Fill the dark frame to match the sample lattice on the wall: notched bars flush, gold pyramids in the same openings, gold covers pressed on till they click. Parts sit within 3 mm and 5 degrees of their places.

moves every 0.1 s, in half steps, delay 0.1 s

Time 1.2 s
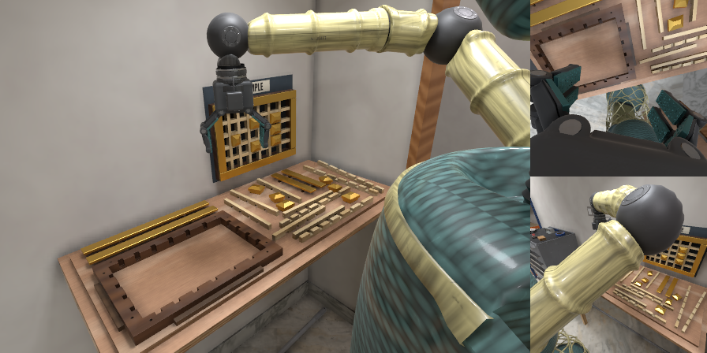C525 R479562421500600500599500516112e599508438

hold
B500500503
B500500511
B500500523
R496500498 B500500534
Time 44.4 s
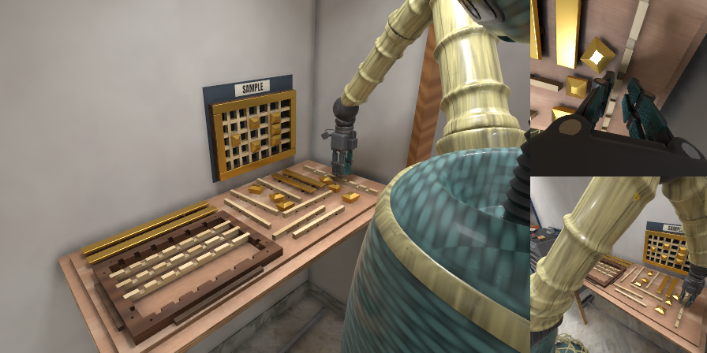C525 R566621521501600500576499565025e596478442

hold
R500498498
hold
hold
R500510498500502498500
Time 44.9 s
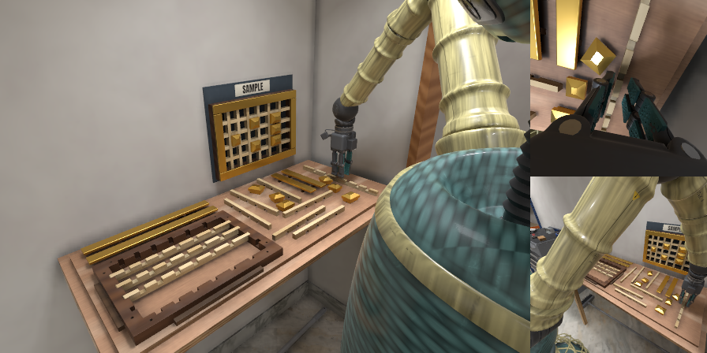C525 R566621522501600500575499566025e596478442

R500520498
R502524500
R502524500
R500518498
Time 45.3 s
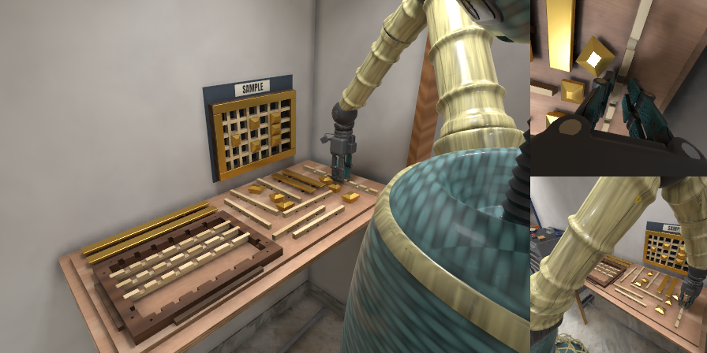C525 R566626522502600500576499565025e594480445

R498510498
hold
hold
hold
R500500498500500500475
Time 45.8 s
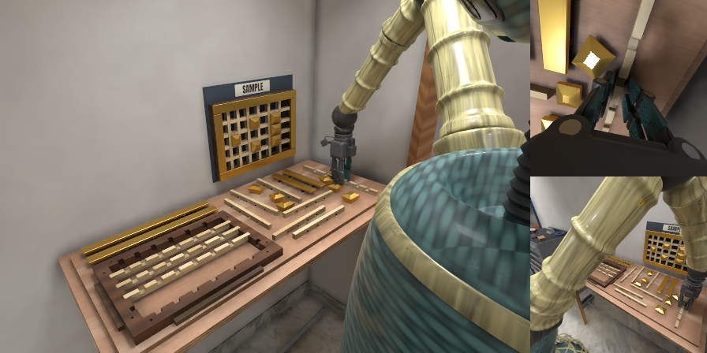C525 R566627522502600500576499565025e594481445

hold
R500498500
R500498500
Re510502502
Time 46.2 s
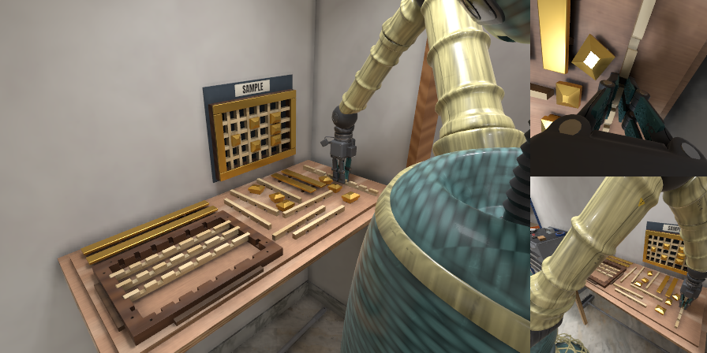C525 R566627522502600500576499565011e594481445

Re526506504
Re536510503
R500496498e536508503
R496486498e516498496
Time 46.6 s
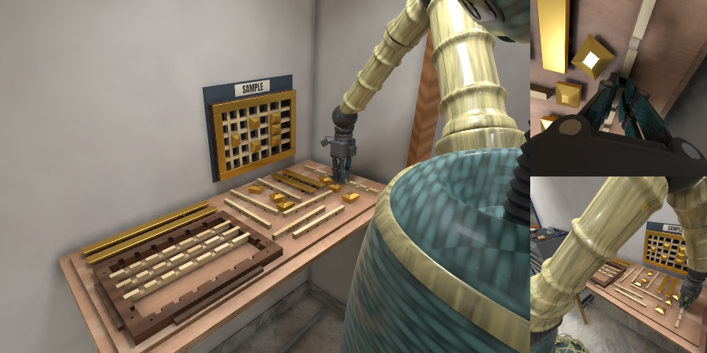C525 R566627522502600500576499565011e599482446

R496472498e496486486
R498458496e494478476
R496448490500502500500e482470468
R474452468500512500500e451458457
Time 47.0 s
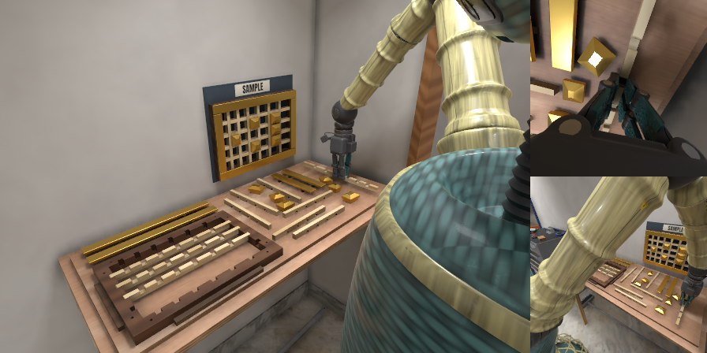C525 R566622521502600500576499565011e600480443

R449462441500520500500e435454449
R429478419500526500500e427456445
R421490405500532500500e423464447
R421498403500534500500
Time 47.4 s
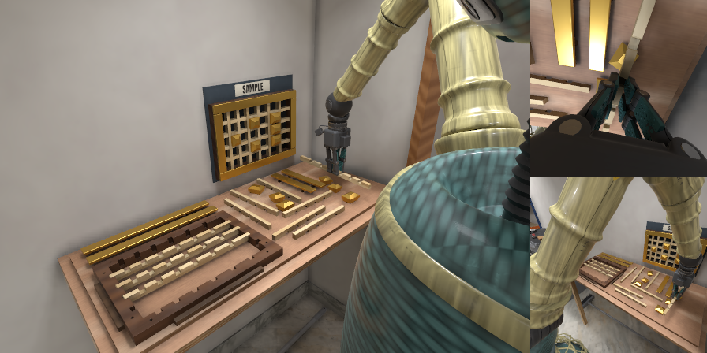C525 R553614507502600501586498551011e582468429

R419502403498534500500
R419500403498534502500
R417498403500532502500
R417498403500532502500
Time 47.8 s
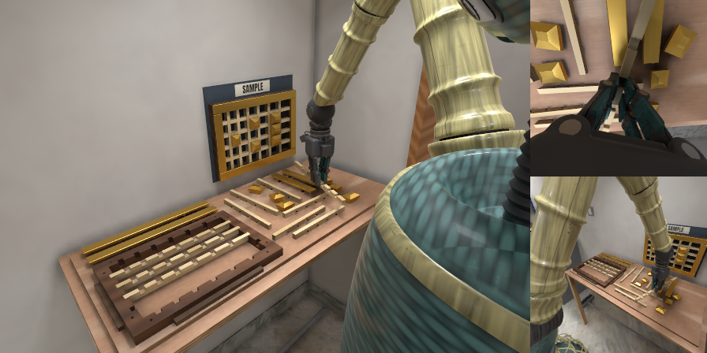C525 R535614486502600501596498527011e563462415

R417500403498534500500
R419498405498534502500
R419498403498534502500
R419498403498532502500
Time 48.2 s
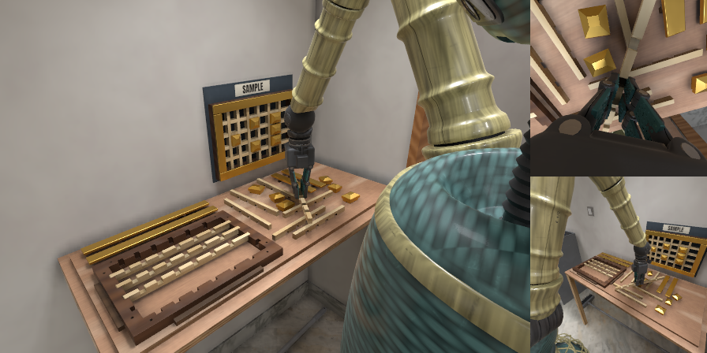C525 R519614468502600501600498505011e550460403

R417500403498532502500
R419500405498534502500
R417498403498534502500e453502421
R417498403500532502500e459504421
